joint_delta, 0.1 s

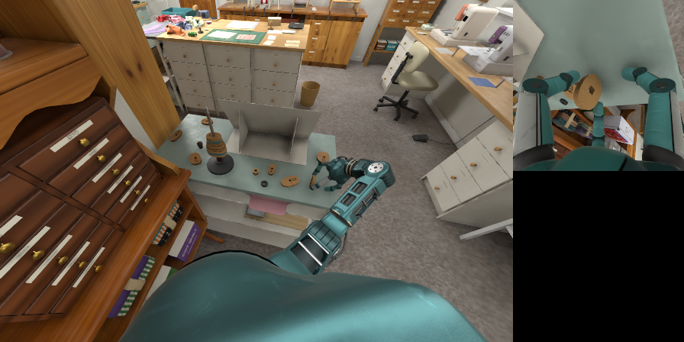R joints 73 42 74 55 -94 144, 359 -431 815, 30 31 -90, -94 27 -22, 70, tips 0 -41 152, 42 24 153, -35 20 152. Torso joints 525. Base. Head -24 52. Camera 98 -31 1413, 56 -25 -79, -41 -91 0

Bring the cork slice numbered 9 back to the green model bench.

R435479620341469506501t500501500i500500500m500500500 B500500500
